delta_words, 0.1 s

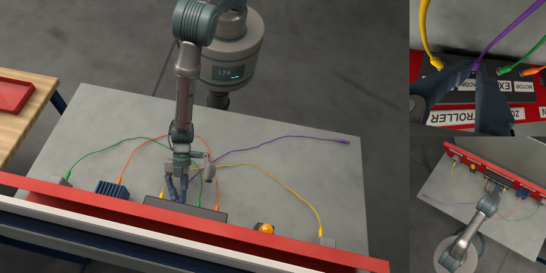R -64 990 306, -2 64 -77, 97 -19 -18, 13. Base. Camera 1917, 2 86 50, 100 -2 0

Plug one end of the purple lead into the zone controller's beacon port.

R left 1 near 5 tipaway 0 close 13 B500500500
